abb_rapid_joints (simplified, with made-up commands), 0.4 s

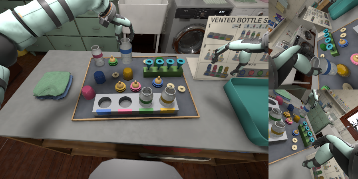R joints 69 97 -46 119 119 -67 27, 470 -283 215, 0 0 -100, 82 57 0, 56, tips 13 5 104, 17 74 105, 3 74 106. L joints 95 48 -65 74 118 -73 10, 622 74 208, 2 0 -100, -56 83 -1, 34, tips 13 -15 104, 18 -62 105, 4 -61 105. Torso joints 218. Base. Head 3 45. Camera 154 4 492, 59 4 -81, 6 -100 -1
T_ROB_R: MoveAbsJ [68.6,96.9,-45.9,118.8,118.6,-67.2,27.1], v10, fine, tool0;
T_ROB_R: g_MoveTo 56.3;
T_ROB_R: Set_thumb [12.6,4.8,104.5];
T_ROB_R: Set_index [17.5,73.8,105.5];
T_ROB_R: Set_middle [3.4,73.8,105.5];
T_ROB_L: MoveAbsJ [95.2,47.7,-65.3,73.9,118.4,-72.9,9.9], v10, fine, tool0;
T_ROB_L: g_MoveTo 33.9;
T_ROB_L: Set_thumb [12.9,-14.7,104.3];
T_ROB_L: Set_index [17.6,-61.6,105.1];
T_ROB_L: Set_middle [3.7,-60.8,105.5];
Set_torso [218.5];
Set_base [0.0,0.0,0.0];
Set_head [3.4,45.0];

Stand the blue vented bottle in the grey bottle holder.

T_ROB_R: MoveAbsJ [68.7,96.8,-45.9,118.7,118.6,-67.3,27.2], v10, fine, tool0;
T_ROB_R: Set_thumb [12.7,5.1,104.5];
T_ROB_R: Set_index [17.9,73.1,105.6];
T_ROB_R: Set_middle [3.5,73.5,105.5];
T_ROB_L: MoveAbsJ [91.0,63.4,-63.1,98.8,123.5,-71.9,10.2], v300, fine, tool0;
T_ROB_L: g_MoveTo 19.5;
T_ROB_L: Set_thumb [14.0,-31.9,100.5];
T_ROB_L: Set_index [17.1,-50.3,102.5];
T_ROB_L: Set_middle [4.0,-54.9,104.0];
Set_base [0.1,0.0,0.0];
